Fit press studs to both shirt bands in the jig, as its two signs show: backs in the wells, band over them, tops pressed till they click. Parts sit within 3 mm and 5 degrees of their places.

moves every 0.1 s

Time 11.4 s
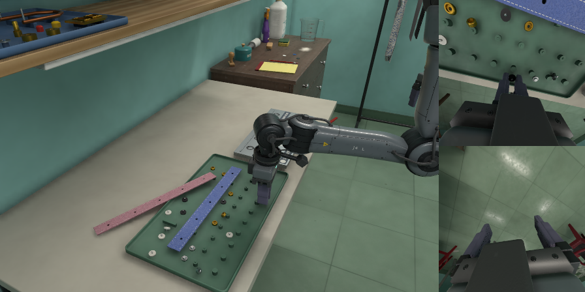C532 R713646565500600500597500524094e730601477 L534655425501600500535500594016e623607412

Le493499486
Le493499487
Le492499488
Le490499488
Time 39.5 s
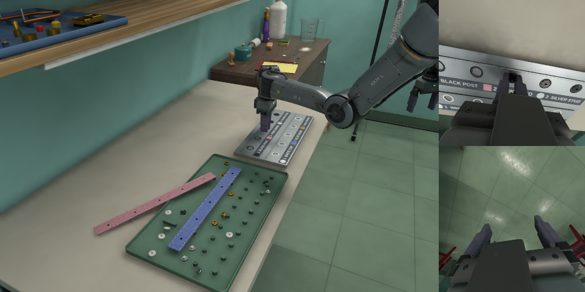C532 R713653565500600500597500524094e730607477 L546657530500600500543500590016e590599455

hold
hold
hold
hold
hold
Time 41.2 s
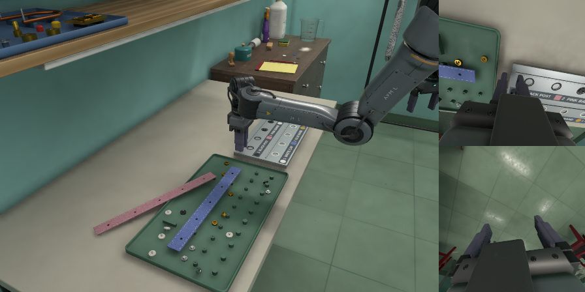C532 R713653565500600500597500524094e730607477 L519652485501600500544500590022e592605444

L473500456
L472500456
L472500455
L472500455
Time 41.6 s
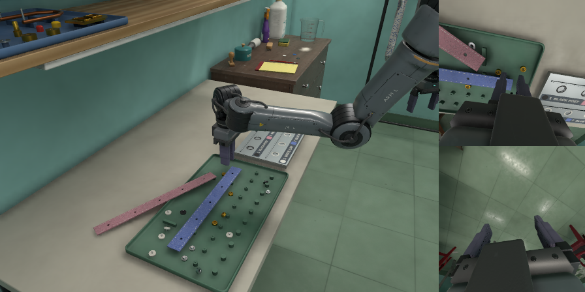C532 R713653565500600500597500524094e730607477 L508652465501600501544499590025e587605439

L472500455
L472500456
L472500456
L472500455e475491480
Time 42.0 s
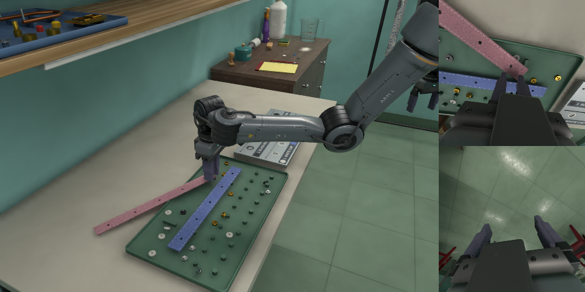C532 R713652565500600500597500524094e730607477 L496652445501600500544499590025e579603432

L472500455e473489477
L472499456
L473501457
L475502460
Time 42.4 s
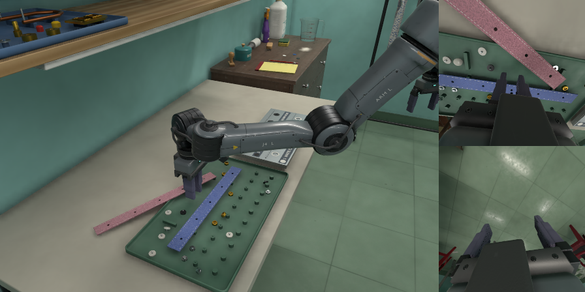C532 R713653565500600500597500524094e730607477 L484652425501600500544499590025e568597420

L480504469
L486506479
L492505488
L497503494
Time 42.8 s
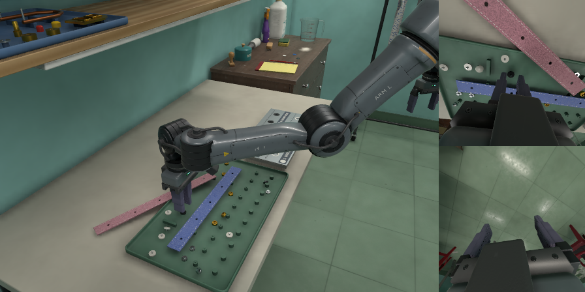C532 R713653565500600500597500524094e730607477 L478654417501600500544499590025e562593412

L499502498
hold
hold
hold
L500504500
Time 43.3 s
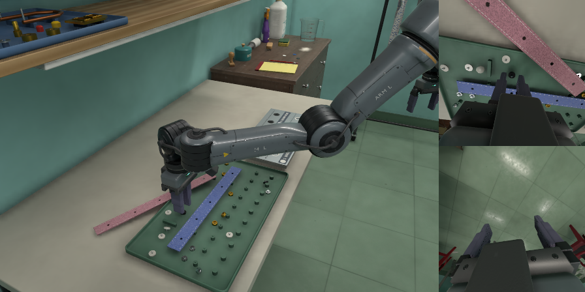C532 R713653565500600500597500524094e730607477 L478654416500600500544500590025e562593411

L500508500
L500509500
L500508500
L500506500
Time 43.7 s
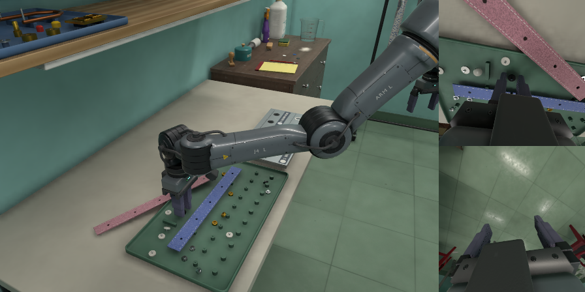C532 R713653565500600500597500524094e730607477 L478658416501600500544500590025e562592409

L499504500
hold
L500500500
L501500500500500500485
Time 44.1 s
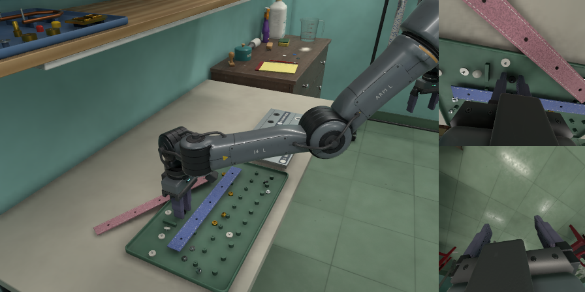C532 R713653565500600500597500524094e730607477 L478659416500600500544500590025e561592409

hold
hold
hold
hold
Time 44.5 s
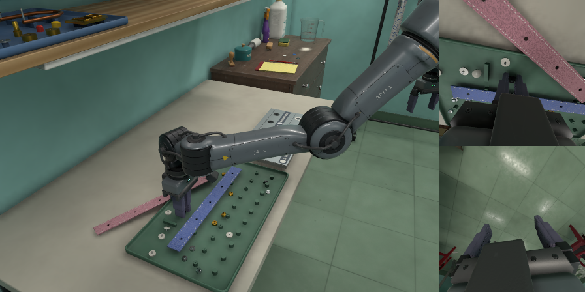C532 R713653565500600500597500524094e730607477 L478659416501600500544500590016e562592409

hold
hold
L499500500500500500493
hold
L500500500
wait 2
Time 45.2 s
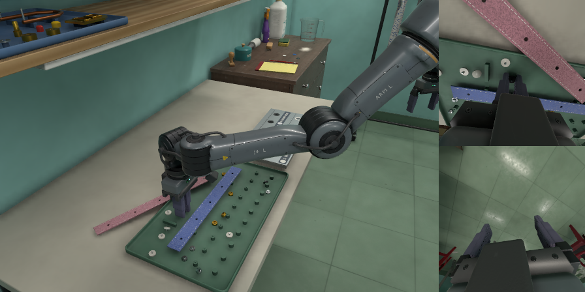C532 R713653565500600500597500524094e730607477 L478659416501600500544500590016e561592409

hold
L500491500
L501483502
L506482511
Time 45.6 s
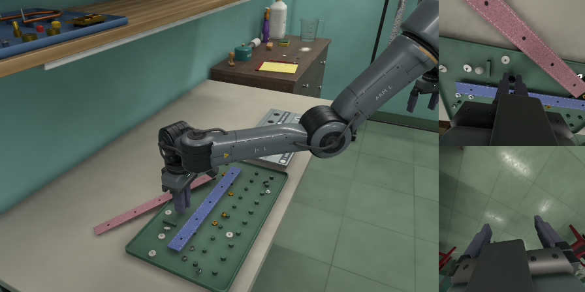C532 R713653565500600500597500524094e730607477 L479654417500600500544500590016e562593411

L514486522
L522493533
L526499540
L527501543
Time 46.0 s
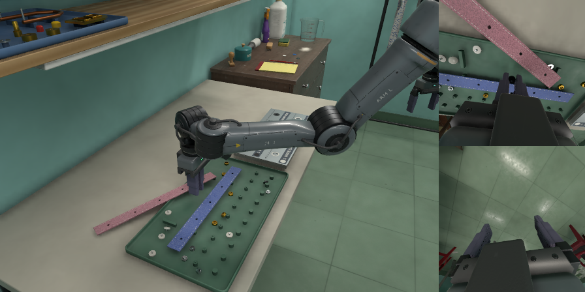C532 R713653565500600500597500524094e730607477 L488652433500600500544500590016e569598422

L527500543
L528500543
L528500543
L527500544
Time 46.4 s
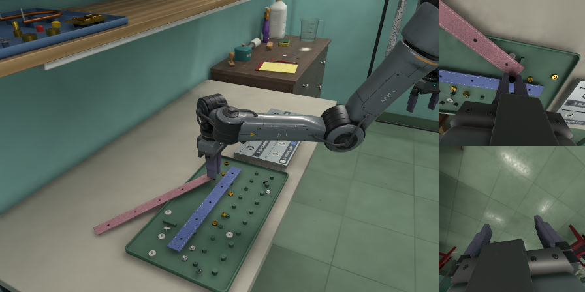C532 R713653565500600500597500524094e730607477 L500651452500600500544500590016e580603433

L527500543e518504518
L527500543e517503516
L527500543e517503514
L528501543e515502512
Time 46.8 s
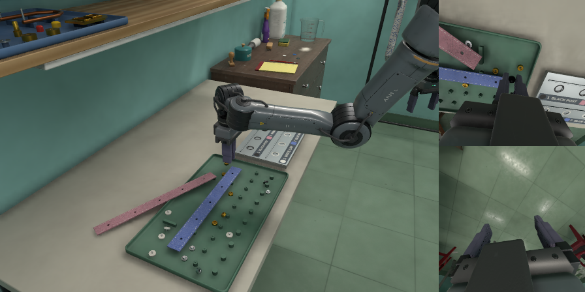C532 R713653565500600500597500524094e730607477 L512652472500600500544500590016e588605440

L528501543e513501510
L527500543e511500509
L527500543e509500510
L527500543e507499510
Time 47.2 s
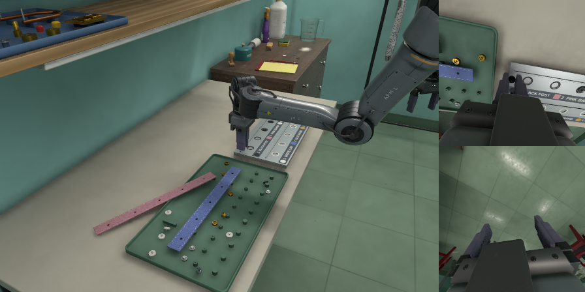C532 R713653565500600500597500524094e730607477 L524652491500600500544500590016e593605444

L527500543e505498509
L526501541e502497509
L525503538e500496508
L519505529e498497506
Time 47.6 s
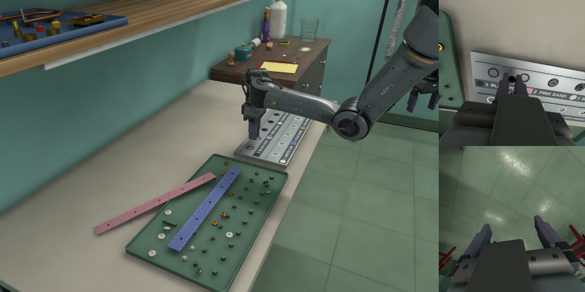C532 R713652565500600500597500524094e730607477 L535652509500600500544500590016e594604448

L512506520
L507505511
L504503506
hold
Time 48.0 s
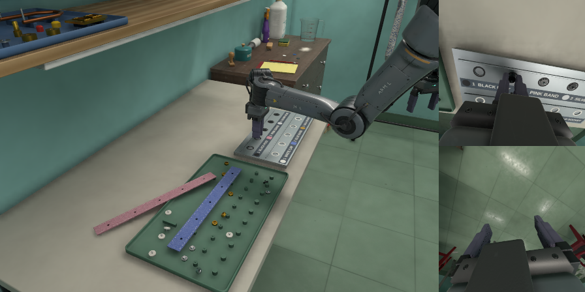C532 R713653565500600500597500524094e730607477 L537654514501600500544500590016e593603449

hold
hold
L501503500
L502506501
L501507501
